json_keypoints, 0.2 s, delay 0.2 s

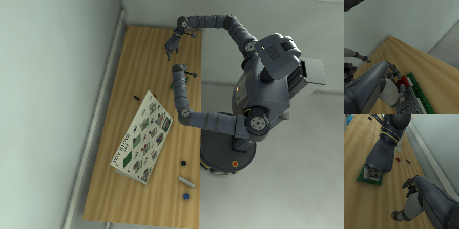R 524 -333 102, 0 0 -100, 50 86 0, 49, tips 15 3 124, 15 90 125, 6 44 74, -10 40 66, -21 39 60. L 436 -222 34, 0 -1 -100, 17 99 -1, 8, tips 18 -31 106, 18 -62 107, 6 -45 62, -10 -43 56, -22 -42 51. Base. Camera 429 631 1186, 3 -43 -90, -99 -14 4
{"right": {"points": [523.6, -333.1, 222.3, 506.5, -362.5, 102.3, 540.9, -303.2, 102.4], "thumb": [14.7, 3.4, 124.2], "index": [15.0, 90.3, 125.3], "middle": [6.3, 43.7, 74.2], "ring": [-9.6, 40.4, 66.2], "little": [-20.9, 39.0, 59.7]}, "left": {"points": [435.4, -221.8, 153.6, 438.2, -208.6, 33.6, 433.4, -236.2, 33.7], "thumb": [18.0, -30.6, 106.1], "index": [18.0, -62.3, 107.2], "middle": [6.3, -44.9, 62.3], "ring": [-10.1, -42.7, 55.9], "little": [-22.0, -41.6, 50.5]}, "base": [0.0, 0.0, 0.000]}

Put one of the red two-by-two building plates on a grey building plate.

{"right": {"points": [524.4, -333.6, 222.0, 507.3, -362.9, 102.0, 541.7, -303.7, 102.1], "thumb": [14.8, 4.1, 124.4], "index": [15.0, 90.5, 125.3], "middle": [6.3, 43.7, 74.3], "ring": [-9.7, 40.5, 65.9], "little": [-20.7, 39.0, 59.8]}, "left": {"points": [435.3, -222.2, 158.4, 438.5, -205.6, 38.5, 432.9, -238.6, 38.4], "thumb": [18.0, -26.6, 107.2], "index": [17.9, -65.8, 107.2], "middle": [6.3, -44.9, 62.2], "ring": [-10.6, -42.1, 56.5], "little": [-21.6, -41.6, 50.4]}}
